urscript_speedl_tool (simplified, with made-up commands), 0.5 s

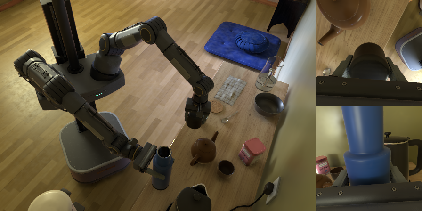R 73 881 453, 88 0 -47, -47 0 -88, 72. L 217 935 737, 0 100 0, -98 0 20, 72. Camera 1062, 3 75 66, 100 -5 0

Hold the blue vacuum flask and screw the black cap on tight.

right: speedl(in_tool([0.000, -0.198, -0.077, 0.15, -0.01, 0.00]), a=5)
right: rq_move(112)
left: speedl(in_tool([0.000, 0.000, -0.260, 0.00, -0.01, -0.38]), a=5)
left: rq_move(111)
